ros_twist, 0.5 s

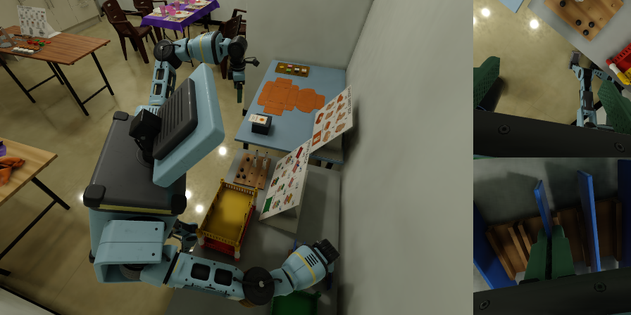R 640 -255 43, 0 0 -100, -90 44 0, 3. L 412 434 482, 0 0 -100, 0 -100 0, 110. Base. Camera 292 -478 1070, 8 65 -75, 99 -13 0

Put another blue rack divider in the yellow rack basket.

right_twist: {linear: {x: -0.006, y: 0.005, z: 0.200}, angular: {x: -0.02, y: 0.01, z: 0.52}}
right_gripper: {position: 0.000}
left_twist: {linear: {x: 0.000, y: 0.000, z: 0.000}, angular: {x: 0.00, y: 0.00, z: 0.00}}
left_gripper: {position: 0.110}
cmd_vel: {linear: {x: 0.000, y: 0.000}, angular: {z: 0.000}}
